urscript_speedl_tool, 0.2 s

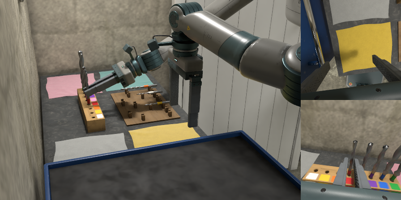R -227 481 1144, -89 37 -27, -29 0 96, 18. L 87 423 862, 0 100 0, -29 0 96, 128. Camera 1378, 0 41 91, 100 1 0

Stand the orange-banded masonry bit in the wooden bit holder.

speedl(in_tool([0.000, 0.000, 0.000, 0.00, 0.00, 0.00]), a=5) # right
rq_move(220) # right
speedl(in_tool([0.000, 0.000, 0.000, 0.00, 0.00, 0.00]), a=5) # left
rq_move(0) # left
